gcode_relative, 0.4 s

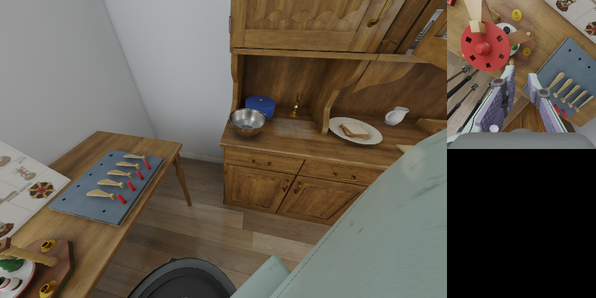R 648 359 307, 1 1 -100, 98 -19 1, 21. Base. Head -35 43. Camera 224 -47 597, 60 -42 -68, -57 -82 0

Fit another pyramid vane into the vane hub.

G91 G1 X35.6 Y-68.7 Z-54.7 A-0.5 B0.2 C-10.4 S28.4
